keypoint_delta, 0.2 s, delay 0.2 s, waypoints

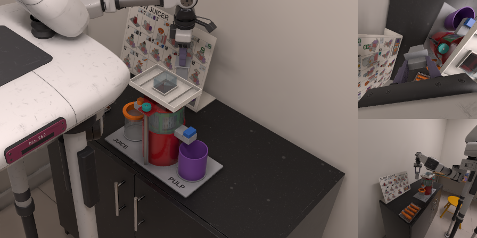R 59 960 1404, 1 100 1, -9 1 -100, 43. Base. Camera 1267, 3 66 75, 100 -5 0

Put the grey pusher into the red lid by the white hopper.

R481408466514499492498500509 B499500500
